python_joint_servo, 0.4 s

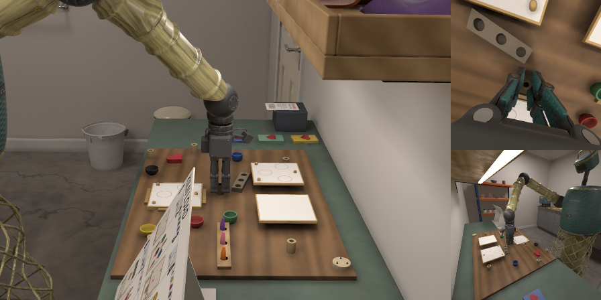R joints 120 21 33 96 -57 -47 48, 786 -140 41, 0 0 -100, -2 -100 0, 16. Torso joints 656. Base. Camera 743 -1416 660, 4 92 -38, 100 -4 2
arm.servo_j([2.094, 0.360, 0.568, 1.670, -0.990, -0.821, 0.836])
arm.gripper.move(0.016)
torso.move(0.656)
base.move(0.000, 0.000, 0.000)

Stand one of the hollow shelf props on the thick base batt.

arm.servo_j([2.125, 0.371, 0.562, 1.701, -0.986, -0.823, 0.841])
arm.gripper.move(0.010)
